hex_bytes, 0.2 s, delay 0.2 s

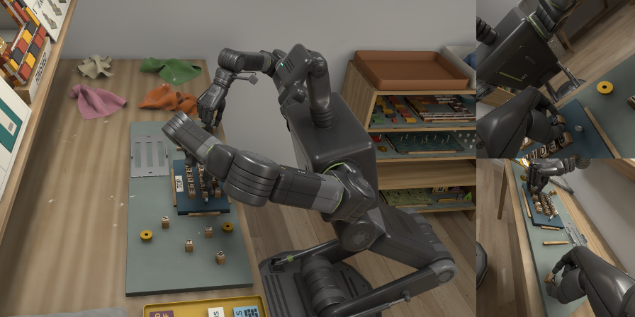R -16 848 1353, 0 100 0, -58 0 -82, 12, tips 15 27 124, 15 65 126, 6 43 74, -10 40 66, -21 39 59. L 13 845 1014, 0 100 0, -99 0 -17, 8, tips 15 -30 124, 15 -60 126, 6 -45 62, -10 -43 56, -22 -42 51. Base. Camera 894, 5 58 81, 100 -8 0

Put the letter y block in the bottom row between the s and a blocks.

800800800800800800FFF8008008008027EB8008008008008008008008008008008027FE789800800800DBF7F28378007F47B67FA80080681A8018018147FA7FC80C800800800
